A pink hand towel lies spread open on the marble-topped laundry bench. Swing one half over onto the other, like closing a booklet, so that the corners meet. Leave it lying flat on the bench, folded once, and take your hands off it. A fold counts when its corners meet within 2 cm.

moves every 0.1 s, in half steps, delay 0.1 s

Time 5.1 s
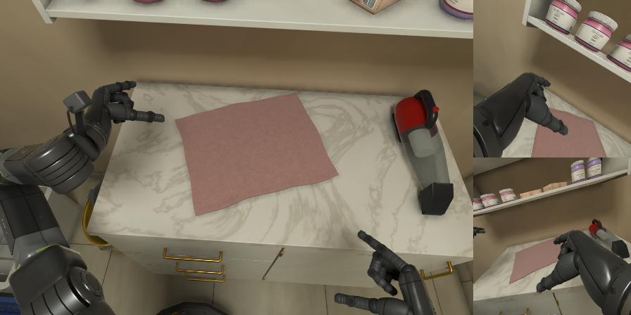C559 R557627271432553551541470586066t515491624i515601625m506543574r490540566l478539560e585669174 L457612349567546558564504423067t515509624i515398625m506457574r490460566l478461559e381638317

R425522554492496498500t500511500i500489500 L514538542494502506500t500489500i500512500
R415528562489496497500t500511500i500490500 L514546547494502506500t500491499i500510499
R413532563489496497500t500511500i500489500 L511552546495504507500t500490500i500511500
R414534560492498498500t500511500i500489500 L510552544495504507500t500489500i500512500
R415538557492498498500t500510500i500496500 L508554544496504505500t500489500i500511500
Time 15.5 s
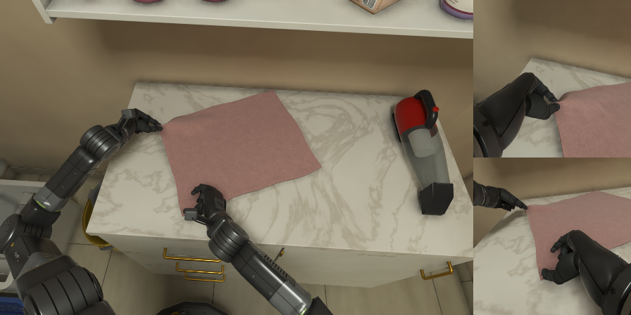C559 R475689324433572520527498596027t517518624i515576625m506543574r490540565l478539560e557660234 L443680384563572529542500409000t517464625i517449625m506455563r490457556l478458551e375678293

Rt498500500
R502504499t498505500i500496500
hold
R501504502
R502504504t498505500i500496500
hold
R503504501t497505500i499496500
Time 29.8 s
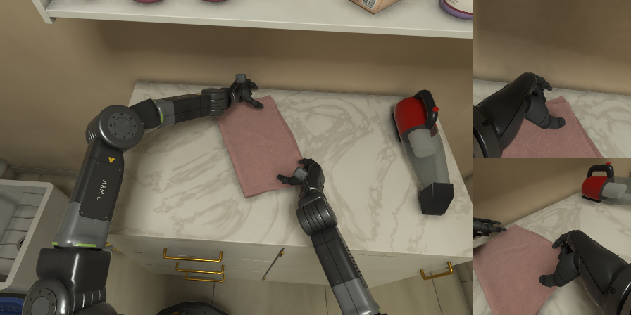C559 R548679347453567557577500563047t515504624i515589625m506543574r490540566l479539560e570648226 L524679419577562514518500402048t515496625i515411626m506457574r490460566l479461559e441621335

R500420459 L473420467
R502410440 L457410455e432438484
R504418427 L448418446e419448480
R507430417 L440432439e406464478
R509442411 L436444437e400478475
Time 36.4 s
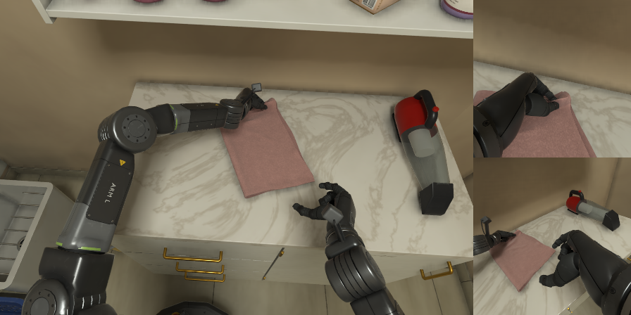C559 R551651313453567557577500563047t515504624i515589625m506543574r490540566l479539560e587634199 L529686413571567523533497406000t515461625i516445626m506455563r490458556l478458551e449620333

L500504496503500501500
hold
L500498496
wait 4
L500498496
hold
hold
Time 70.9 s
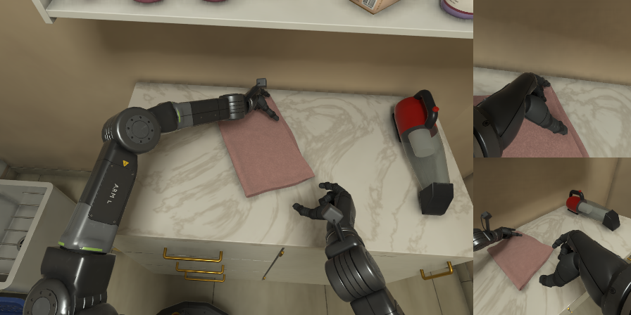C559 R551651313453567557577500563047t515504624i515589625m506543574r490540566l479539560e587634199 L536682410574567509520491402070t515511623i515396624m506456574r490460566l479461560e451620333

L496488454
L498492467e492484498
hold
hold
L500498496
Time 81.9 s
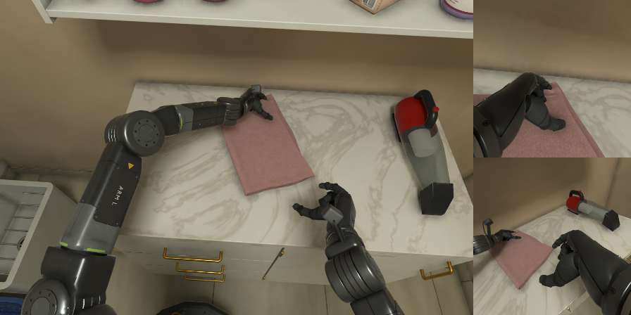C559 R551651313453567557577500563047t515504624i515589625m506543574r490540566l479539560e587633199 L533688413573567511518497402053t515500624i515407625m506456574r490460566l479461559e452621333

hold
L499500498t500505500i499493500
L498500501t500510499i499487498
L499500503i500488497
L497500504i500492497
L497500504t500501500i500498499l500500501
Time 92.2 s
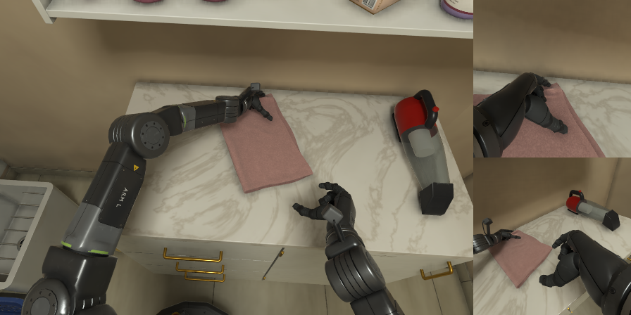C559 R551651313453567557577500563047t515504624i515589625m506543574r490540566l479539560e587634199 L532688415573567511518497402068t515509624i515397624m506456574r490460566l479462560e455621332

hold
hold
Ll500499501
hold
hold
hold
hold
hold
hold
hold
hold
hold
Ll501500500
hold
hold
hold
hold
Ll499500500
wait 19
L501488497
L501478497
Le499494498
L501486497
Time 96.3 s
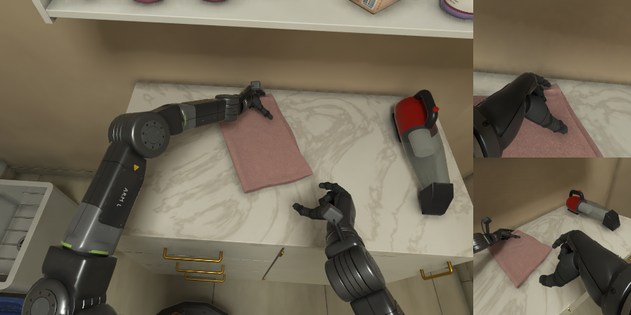C559 R551651313453567557577500563047t515504624i515589625m506543574r490540566l479539560e587634199 L532686415573567511518497402068t515509624i515397624m506456574r490460566l479461560e455620332

hold
hold
hold
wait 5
L499498494
Lt500497501i500503501
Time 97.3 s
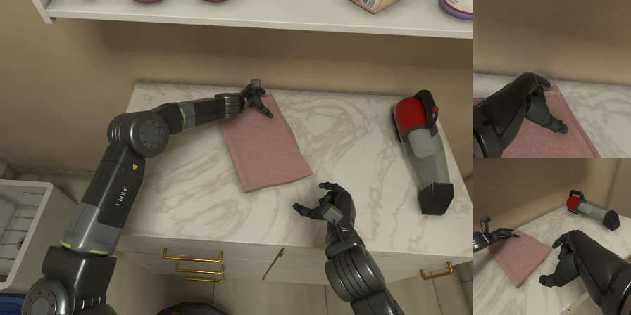C559 R551651313453567557577500563047t515504624i515589625m506543574r490540566l479539560e587633199 L532685415573567511518497402068t515509624i515397624m506456574r490460566l479461560e455619332

L491486496495496498500t500491501i500511501
L481470494486494496500t500487501i500515501
L458452493478490494500i500512500
L433444489471488493500t499492499i500504500
L410440490468488492500t499496500
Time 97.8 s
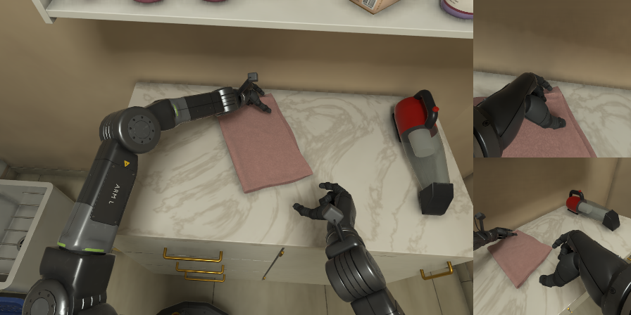C559 R551651313453567557577500563047t515504624i515589625m506543574r490540566l479539560e587633199 L527680415575566508523486404047t515496625i515413626m506456574r490460566l479461560e444616333

L397448490466490491500t500492500i501512500m500500499r500500499l500500499
L396460493471492493500t500499500i500502500m499500500r499500500l501500500
L406470494477492495500t500495500i500505500m500500499
L420476495482494496500t500501500i499496500m500500501r500500501
L434482495486496496500
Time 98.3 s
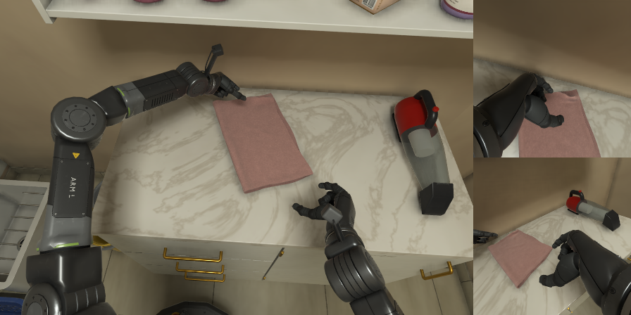C559 R550651313453567557577500563047t515504624i515589625m506543574r490540566l479539560e587634199 L506670413578562500529464411038t515490625i515418626m506456574r490460566l479461560e424615333

L457488496492498498500
L480494497
hold
hold
hold
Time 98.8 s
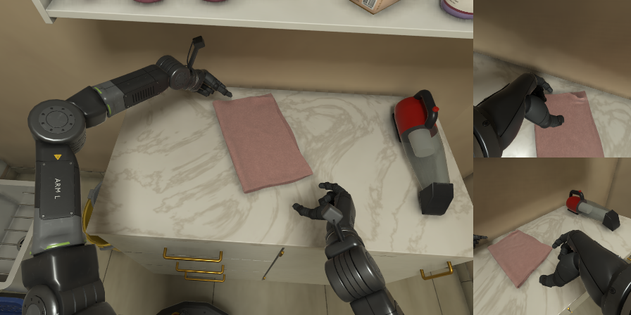C559 R551651313453567557577500563047t515504624i515589625m506543574r490540566l479539560e587634199 L496668413580560498530458414040t515491625i515416626m506456575r490460566l479461560e416616332

L497492495
L493472483506496503500
L487448468513494507500
L480426442519494510500
L471422422520492512500
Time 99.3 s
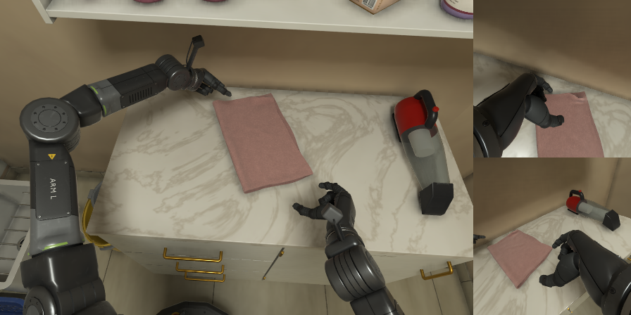C559 R551651313453567557577500563047t515504624i515589625m506543574r490540566l479539560e587634198 L495662410578563503533463413040t515491625i515416626m506456575r490460566l479461560e410610328

L470432416517492511500
L473448421514494508500
L475464434511496508500
L480474447508498507500
L489486467e480500488
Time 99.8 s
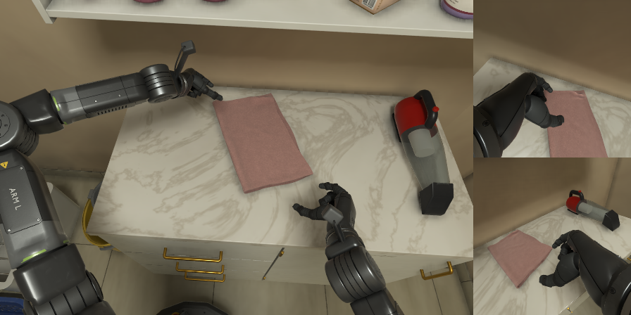C559 R551651313453567557577500563047t515504624i515589625m506543574r490540566l479539560e587634199 L489649393573567515540477411040t515491625i515416626m506456575r490460566l479461560e398605321

L496494484501500502500e494496494
L500498496
hold
hold
hold
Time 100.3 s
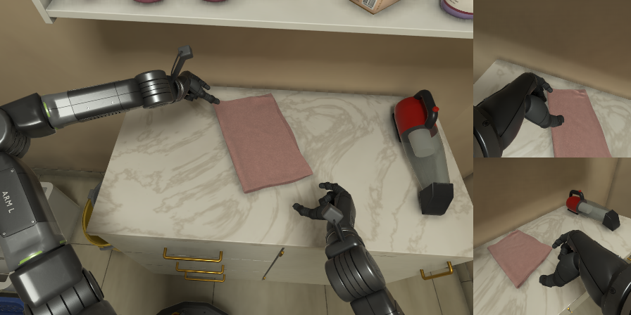C559 R551651313453567557577500563047t515504624i515589625m506543574r490540566l479539560e587634199 L487648390571568517541479411040t515491625i515416626m506456575r490460566l479461560e395605319

hold
hold
hold
hold
hold
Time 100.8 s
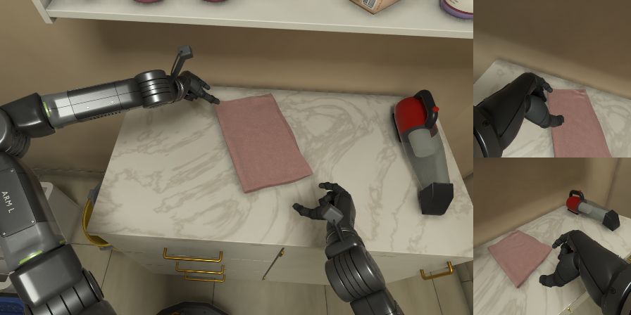C559 R551651313453567557577500563047t515504624i515589625m506543574r490540566l479539560e587634199 L487648390571568516541479411040t515491625i515416626m506456575r490460566l479461560e395605319

hold
hold
hold
hold
hold
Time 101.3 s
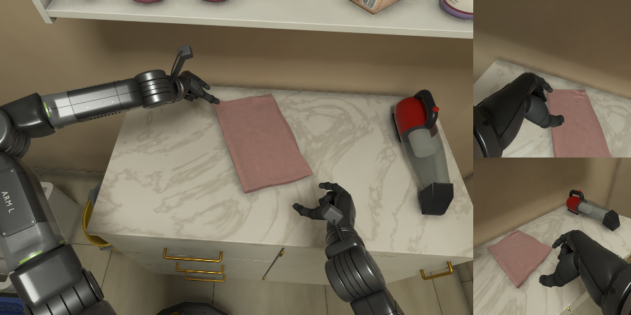C559 R551651313453567557577500563047t515504624i515589625m506543574r490540566l479539560e587634199 L487648390571568516541479411040t515491625i515416626m506456575r490460566l479461560e395605319

done
